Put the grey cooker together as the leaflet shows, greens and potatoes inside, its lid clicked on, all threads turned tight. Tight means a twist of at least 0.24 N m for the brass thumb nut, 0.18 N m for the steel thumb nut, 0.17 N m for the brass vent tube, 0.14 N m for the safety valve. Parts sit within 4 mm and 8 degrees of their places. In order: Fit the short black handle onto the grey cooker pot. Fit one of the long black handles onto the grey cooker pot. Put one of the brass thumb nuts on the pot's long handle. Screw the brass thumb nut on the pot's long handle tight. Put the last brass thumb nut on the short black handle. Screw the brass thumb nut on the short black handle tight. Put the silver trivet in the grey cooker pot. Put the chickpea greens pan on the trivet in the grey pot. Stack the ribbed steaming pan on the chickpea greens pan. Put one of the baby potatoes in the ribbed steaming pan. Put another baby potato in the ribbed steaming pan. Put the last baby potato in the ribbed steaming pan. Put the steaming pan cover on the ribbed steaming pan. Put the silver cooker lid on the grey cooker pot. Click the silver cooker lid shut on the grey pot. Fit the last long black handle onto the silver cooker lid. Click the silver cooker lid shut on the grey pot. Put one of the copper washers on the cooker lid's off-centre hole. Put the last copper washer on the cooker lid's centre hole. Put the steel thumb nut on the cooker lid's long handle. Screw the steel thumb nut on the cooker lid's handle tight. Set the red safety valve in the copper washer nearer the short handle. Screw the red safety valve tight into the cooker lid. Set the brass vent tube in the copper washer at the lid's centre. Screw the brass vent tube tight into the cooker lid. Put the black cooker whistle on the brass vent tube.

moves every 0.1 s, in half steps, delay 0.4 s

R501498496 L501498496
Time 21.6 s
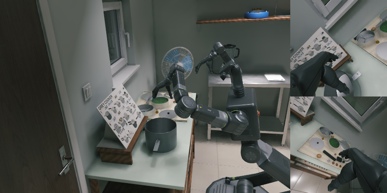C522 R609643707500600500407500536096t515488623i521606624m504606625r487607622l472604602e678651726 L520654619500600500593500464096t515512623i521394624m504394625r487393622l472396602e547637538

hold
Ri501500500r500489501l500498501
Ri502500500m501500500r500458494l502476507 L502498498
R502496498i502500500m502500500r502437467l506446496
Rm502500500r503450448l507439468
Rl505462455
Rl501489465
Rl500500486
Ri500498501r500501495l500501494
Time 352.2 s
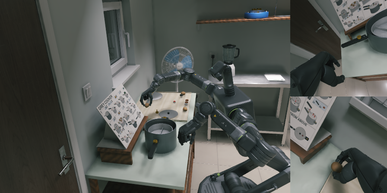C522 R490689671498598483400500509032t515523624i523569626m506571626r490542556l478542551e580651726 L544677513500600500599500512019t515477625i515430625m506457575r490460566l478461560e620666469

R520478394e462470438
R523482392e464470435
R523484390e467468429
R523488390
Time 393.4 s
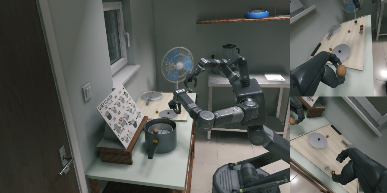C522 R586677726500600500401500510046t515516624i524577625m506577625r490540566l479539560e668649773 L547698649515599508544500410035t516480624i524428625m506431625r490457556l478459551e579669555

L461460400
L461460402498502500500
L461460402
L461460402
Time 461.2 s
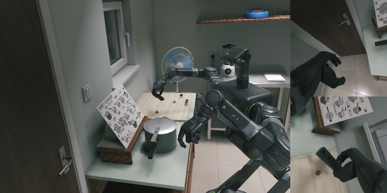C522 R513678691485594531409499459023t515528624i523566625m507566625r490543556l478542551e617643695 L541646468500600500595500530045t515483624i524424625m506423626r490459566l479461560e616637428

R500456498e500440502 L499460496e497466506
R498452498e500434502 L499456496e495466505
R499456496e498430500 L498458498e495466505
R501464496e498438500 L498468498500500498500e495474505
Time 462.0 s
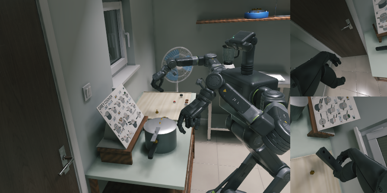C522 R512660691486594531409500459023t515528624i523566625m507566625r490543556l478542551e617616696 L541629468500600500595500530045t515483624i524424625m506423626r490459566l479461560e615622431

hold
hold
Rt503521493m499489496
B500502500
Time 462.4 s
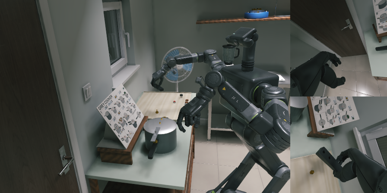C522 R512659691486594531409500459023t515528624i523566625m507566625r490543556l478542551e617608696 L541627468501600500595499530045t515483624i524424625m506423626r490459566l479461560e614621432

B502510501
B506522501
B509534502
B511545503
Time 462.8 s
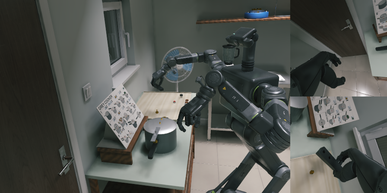C522 R513658691486594531409500459023t516528624i523566625m506566625r490543556l478542551e617608696 L541627468501600500595500530045t515483624i524424625m506423626r490459566l479461560e614621432

B513554504
B515558504
B515560504
B515559504
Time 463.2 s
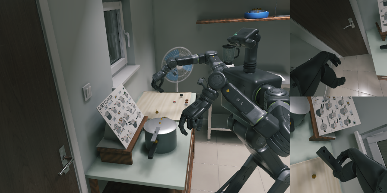C522 R512658680486594531409500459022t516528624i523566625m506566625r490543556l478542551e617608687 L542627457501600499595500530045t515483624i524424625m506423626r490459566l479461560e616621422

B514555504
R500498502 B512548504
Rt501521493 B509539503
B507527502
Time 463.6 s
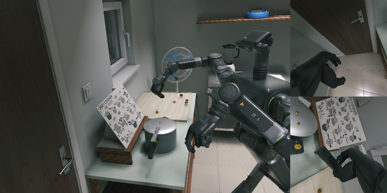C522 R512658651486594531409500458022t516528624i523566625m506566625r490543556l478542551e616608661 L544627428501600500595500532045t515483624i524424625m506423626r490459566l479461560e618621397

B504515501
hold
hold
hold
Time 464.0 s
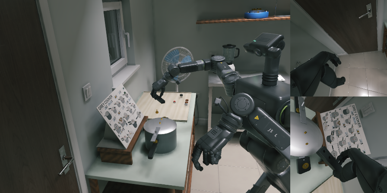C522 R511657628485594532410500457022t516528624i523566625m506566625r490543556l478542551e616608639 L546627406501600500595499532045t515483624i524424625m506423626r490459566l479461560e620621375

hold
hold
hold
hold
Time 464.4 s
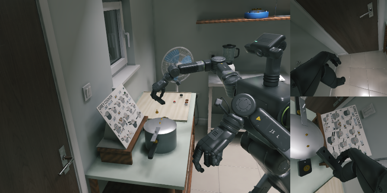C522 R511658628485594531410500457022t516528624i523566625m506566625r490543556l478542551e616608635 L546627406501600499595500532045t515483624i524424625m506423626r490459566l479461560e620621371

Rt500521493
hold
hold
R500498484500490500500
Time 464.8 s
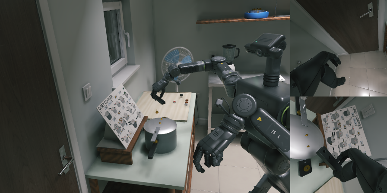C522 R511658627485594531410500457022t516528624i523566625m506566625r490543556l478542551e616608636 L546627405501600500595500533045t515483624i524424625m506423626r490459566l479461560e621621371

R498500467500478500500
R495504447500460500500
R493508432500448500500
R490510422500440500500
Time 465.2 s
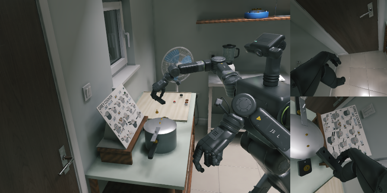C522 R511658627485594531410500456022t515529624i523566625m506566625r490543556l478542551e616608635 L546627406501600500595500533045t515483624i524424625m506423626r490459566l479461560e620621371

R491510420500436500500
R491510418500434500500
R491508418500434500500
R491508418500434500500
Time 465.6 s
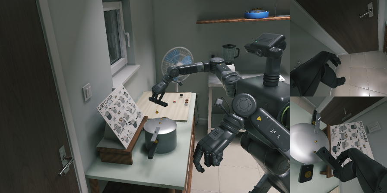C522 R510660616477594525427500432022t515529624i523566625m506566625r490543556l478542551e614610636 L546627406501600500595500533045t515483624i524424625m506423626r490459566l479461560e620621371

R489510418500434500500
R489510418500436500500
R489510418500436500500
R489510420500434500500
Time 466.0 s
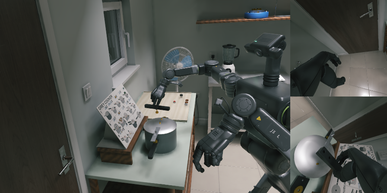C522 R508662599468594512466501406022t515529624i523566625m506566625r490543556l478542551e605614635 L546627406501600500595500533045t515483624i524424625m506423626r490459566l479461560e620621371

R489510418500434500500
R489510418500436500500
R489510418500436498500
R489510418500434498500e411514441
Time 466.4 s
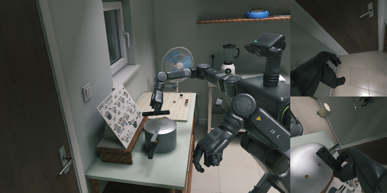C522 R505665582466594497512501401022t515529624i523566625m506566625r490543556l478542551e590618632 L546627406501600500595500533045t515483624i524424625m506423626r490459566l479461560e620621371

R487508417500434500500
R487508417502434502500
R489510418502436500500
R489508420500440500500
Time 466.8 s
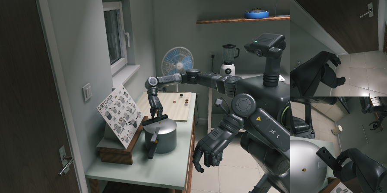C522 R503668565472594481555500417022t515529624i523566625m506566625r490543556l478542551e572622623 L546627406501600500595500533045t515483624i524424625m506423626r490459566l479461560e620621371

R490506426500444500500
R493504445500456502500
R497502465502472502500
R500500484502486500500
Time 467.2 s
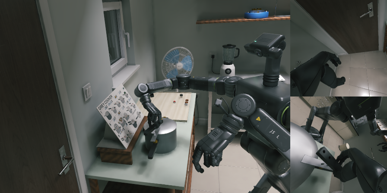C522 R501670547483594471587500450022t515529624i523566625m506566625r490543556l478542551e555625608 L546627405501600500595500533045t515483624i524424625m506423626r490459566l479461560e620621371

hold
hold
hold
hold
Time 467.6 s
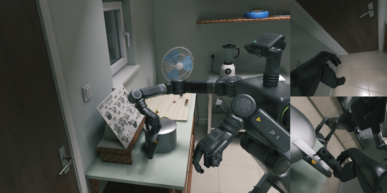C522 R499671537491594467597501476022t515529624i523566625m506566625r490543556l478542551e544627593 L546627405501600500595499532045t515483624i524424625m506423626r490459566l479461560e621621371

hold
hold
hold
hold
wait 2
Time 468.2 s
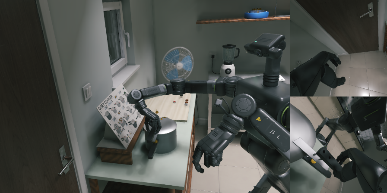C522 R499671537492594468597501477022t515529624i523566625m506566625r490543556l478542551e544627592 L546627405501600500595499533045t515483624i524424625m506423626r490459566l479461560e621621371

R504500501
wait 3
R502498502498500500500
R499502504496500497500
R499506504495500495500
R500508502
R502508502e496498497
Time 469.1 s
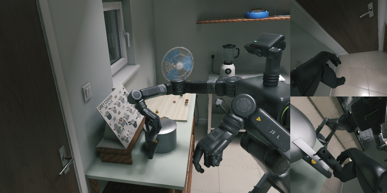C522 R500672537492594468597501477022t515529624i523566625m506566625r490543556l478542551e544627592 L546627405501600500595499533045t515483624i524424625m506423626r490459566l479461560e621621371

R502508502
R502508502500500500500
R502508500
R502508500
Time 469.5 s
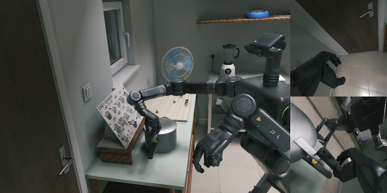C522 R499673537494593465597498477022t515529624i523566625m506566625r490543556l478542551e544628592 L546627405501600500595499533045t515483624i524424625m506423626r490459566l479461560e621621371

R502508500
R502508500
R502508500
R504508501
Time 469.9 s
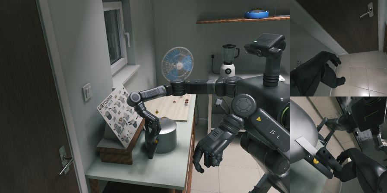C522 R499675537494593465597497477022t515529624i523566625m506566625r490543556l478542551e544628591 L546627405501600500595500533045t515483624i524424625m506423626r490459566l479461560e620621371

R504508501
R502508500
R502510502
R502510502
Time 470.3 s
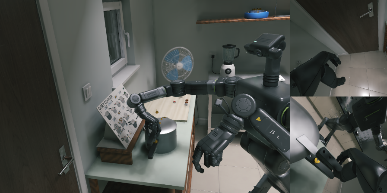C522 R499678537494593465597497477022t515529624i523566625m506566625r490543556l478542551e544629591 L546627405501600500595499533045t515483624i524424625m506423626r490459566l479461560e620621371

R502508502
R502506502
hold
R502498500
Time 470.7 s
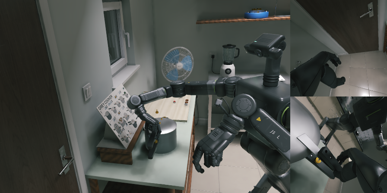C522 R499680537494594465597497477023t515529624i523566625m506566626r490543556l478542551e544630591 L546627405501600500595499533045t515483624i524424625m506423626r490459566l479461560e620621371

hold
R502498502
hold
hold
hold
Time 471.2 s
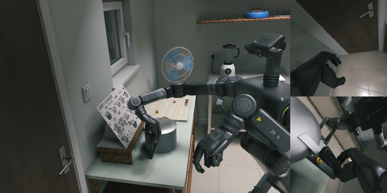C522 R499681537494594465597497477022t514529624i523566625m506566626r490543556l478542551e544631591 L546627405501600500595500533045t515483624i524424625m506423626r490459566l479461560e620621371

R502486502
R502472502
R502462502496498501500
R504460503492498503500t503521493
R505468505483496506500
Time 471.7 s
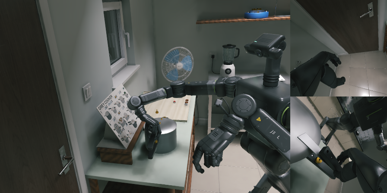C522 R499681537494594465597497477022t514529624i523566625m506566626r490543556l478542551e544631591 L546627405501600500595499533045t515483624i524424625m506423626r490459566l479461560e620621371

R505478507479496509500
R503488505483498506500
R502492502
R502496500
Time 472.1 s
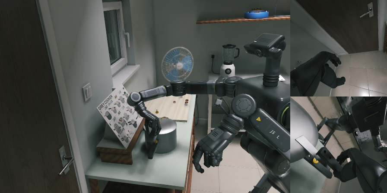C522 R499674537493592462598498478023t515529624i523566625m506566625r490543556l478542551e544629592 L546627405501600500595499532045t515483624i524424625m506423626r490459566l479461560e620621371

hold
hold
hold
hold
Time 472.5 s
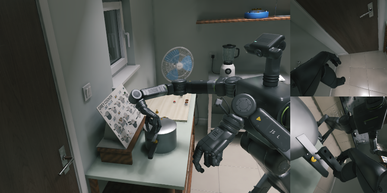C522 R499672538491588453598499480023t516529624i523566625m506566625r490543556l478542551e546629596 L546627405501600500595500533045t515483624i524424625m506423626r490459566l479461560e620621371

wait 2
R502498498502500500500
R501500496506502497500
R499502496511502495500
R499504496511502495500
R501506496508502497500
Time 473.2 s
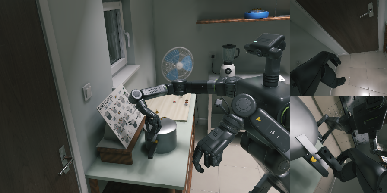C522 R500672538491588453598499480023t516529624i523566625m506566625r490543556l478542551e546629596 L546627405501600500595499532045t515483624i524424625m506423626r490459566l479461560e620621371

R502508498
R502510500
R502510502
R502508500
